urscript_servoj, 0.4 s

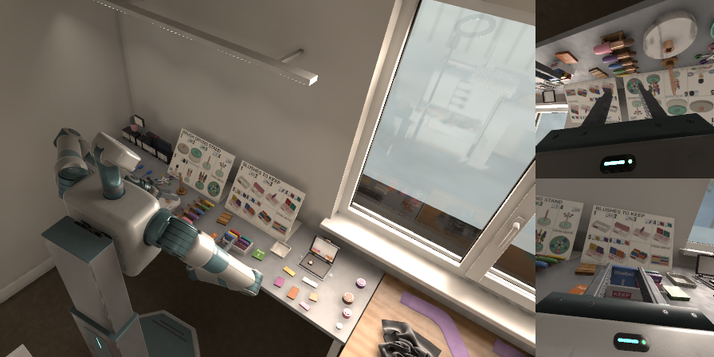R joints 29 30 -101 98 -63 -94 -65, 530 -161 73, 100 -10 1, -10 -100 0, 57. L joints 74 57 -118 135 -4 -53 99, 529 190 184, 68 -36 -64, 35 93 -14, 60. Torso joints 826. Base. Camera -531 -797 1560, 69 30 -65, 47 -88 9
servoj([0.5058, 0.5316, -1.7644, 1.7069, -1.1007, -1.6469, -1.1366]) # right
rq_move(141) # right
servoj([1.2840, 1.0014, -2.0659, 2.3500, -0.0640, -0.9317, 1.7210]) # left
rq_move(135) # left
set_torso([0.826])
set_base([0.000, 0.000, 0.0000])

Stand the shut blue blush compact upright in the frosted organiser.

servoj([0.4907, 0.5147, -1.7623, 1.6510, -1.1064, -1.6329, -1.1011]) # right
rq_move(161) # right
set_base([0.000, 0.000, 0.0004])
